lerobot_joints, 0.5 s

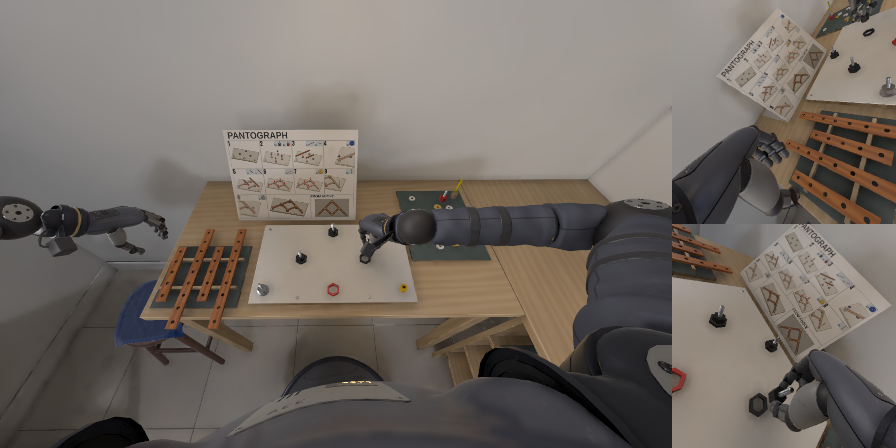R joints 69 56 -97 126 31 -57 65, 451 -153 90, 0 0 -100, 92 38 0, 8, tips 16 31 124, 15 63 125, 7 45 62, -10 43 56, -22 42 51. L joints 69 81 -81 95 109 -47 -40, 503 413 154, 0 0 -100, -74 67 0, 42, tips 15 -18 124, 21 -75 125, 4 -75 125, -12 -76 122, -28 -78 109. Torso joints 737. Base. Head -9 53. Camera 124 -11 640, 60 -9 -80, -15 -99 0
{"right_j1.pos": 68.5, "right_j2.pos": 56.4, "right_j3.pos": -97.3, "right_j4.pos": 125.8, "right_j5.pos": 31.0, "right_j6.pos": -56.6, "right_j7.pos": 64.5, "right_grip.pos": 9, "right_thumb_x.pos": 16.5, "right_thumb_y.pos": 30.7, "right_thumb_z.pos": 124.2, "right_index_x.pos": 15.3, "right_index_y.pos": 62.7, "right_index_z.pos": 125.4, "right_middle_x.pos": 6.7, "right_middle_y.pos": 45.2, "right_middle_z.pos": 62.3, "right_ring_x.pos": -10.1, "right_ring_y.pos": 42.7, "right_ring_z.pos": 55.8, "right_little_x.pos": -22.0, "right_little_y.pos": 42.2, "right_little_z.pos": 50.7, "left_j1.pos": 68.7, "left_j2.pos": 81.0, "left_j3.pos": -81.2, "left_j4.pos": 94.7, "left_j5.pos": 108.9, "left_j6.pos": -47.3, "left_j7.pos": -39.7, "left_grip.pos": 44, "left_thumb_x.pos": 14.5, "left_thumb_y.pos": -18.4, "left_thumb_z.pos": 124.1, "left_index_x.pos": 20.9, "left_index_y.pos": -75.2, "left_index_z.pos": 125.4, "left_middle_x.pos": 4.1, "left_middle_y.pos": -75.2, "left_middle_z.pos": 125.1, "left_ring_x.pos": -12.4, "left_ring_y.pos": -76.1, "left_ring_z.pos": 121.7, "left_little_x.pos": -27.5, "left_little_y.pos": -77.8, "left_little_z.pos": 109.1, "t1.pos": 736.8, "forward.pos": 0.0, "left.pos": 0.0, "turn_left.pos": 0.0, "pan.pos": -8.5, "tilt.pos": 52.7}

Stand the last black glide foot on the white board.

{"right_j1.pos": 66.7, "right_j2.pos": 56.0, "right_j3.pos": -97.4, "right_j4.pos": 125.2, "right_j5.pos": 28.9, "right_j6.pos": -56.6, "right_j7.pos": 66.0, "right_grip.pos": 0, "right_thumb_x.pos": 17.1, "right_thumb_y.pos": 39.6, "right_thumb_z.pos": 121.9, "right_index_x.pos": 16.7, "right_index_y.pos": 53.4, "right_index_z.pos": 122.6, "right_middle_x.pos": 6.7, "right_middle_y.pos": 45.2, "right_middle_z.pos": 62.3, "right_ring_x.pos": -10.6, "right_ring_y.pos": 42.2, "right_ring_z.pos": 56.4, "right_little_x.pos": -21.5, "right_little_y.pos": 41.7, "right_little_z.pos": 50.9, "left_j1.pos": 68.7, "left_j2.pos": 81.0, "left_j3.pos": -81.2, "left_j4.pos": 94.7, "left_j5.pos": 108.8, "left_j6.pos": -47.3, "left_j7.pos": -39.6, "left_grip.pos": 43, "left_thumb_x.pos": 14.5, "left_thumb_y.pos": -18.1, "left_thumb_z.pos": 124.1, "left_index_x.pos": 20.9, "left_index_y.pos": -75.8, "left_index_z.pos": 125.5, "left_middle_x.pos": 4.1, "left_middle_y.pos": -75.1, "left_middle_z.pos": 125.2, "left_ring_x.pos": -12.4, "left_ring_y.pos": -76.0, "left_ring_z.pos": 121.7, "left_little_x.pos": -28.0, "left_little_y.pos": -77.9, "left_little_z.pos": 109.3, "t1.pos": 736.8, "forward.pos": 0.0, "left.pos": 0.0, "turn_left.pos": 0.0, "pan.pos": -8.5, "tilt.pos": 52.7}
